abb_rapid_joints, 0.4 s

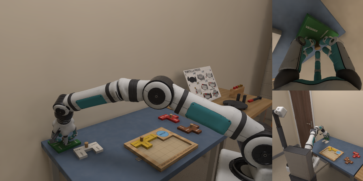R joints -9 62 49 -27 51 60, 874 37 38, 39 -30 -87, 69 -53 49, 30, tips 0 -22 146, 22 -7 146, 14 19 147, -14 19 147, -22 -8 146. Torso joints 621. Base. Camera 177 674 561, 42 -86 -29, -90 -44 3
MoveAbsJ [-8.8,61.6,48.6,-26.9,51.5,59.9], vmax, fine, tool0;
g_MoveTo 30.1;
Set_thumb [0.0,-22.3,146.2];
Set_index [22.2,-7.4,146.4];
Set_middle [13.7,19.0,146.6];
Set_ring [-13.6,19.1,146.7];
Set_little [-22.2,-7.6,146.3];
Set_torso [620.8];
Set_base [0.0,0.0,0.0];

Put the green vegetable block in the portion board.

MoveAbsJ [-8.8,61.6,48.9,-27.0,51.2,60.1], vmax, fine, tool0;
g_MoveTo 16.1;
Set_thumb [0.0,-15.1,147.0];
Set_index [14.9,-4.9,146.5];
Set_middle [9.1,12.8,146.8];
Set_ring [-8.9,11.9,146.9];
Set_little [-15.9,-5.1,146.4];
Set_base [-0.1,-0.2,0.0];
